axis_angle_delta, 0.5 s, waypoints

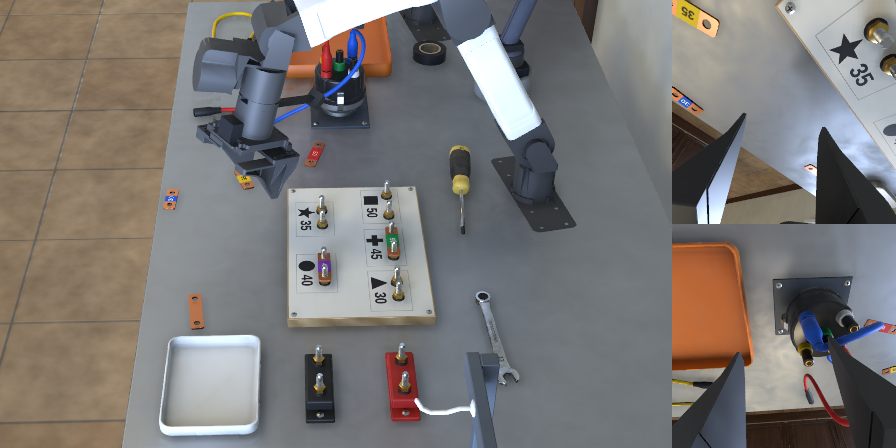R 260 -51 157, 8 5 -100, 1 100 5, 75. L 485 282 79, 26 6 -96, -45 89 -7, 65. Camera 695 1608 1033, -19 -77 -61, -97 23 0

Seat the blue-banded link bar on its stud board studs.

right position: 0.0 0.0 0.0; rotation: -0.75 0.66 -0.10 0.1
left position: 6.6 -4.7 -0.1; rotation: 0.10 -0.20 -0.98 19.0
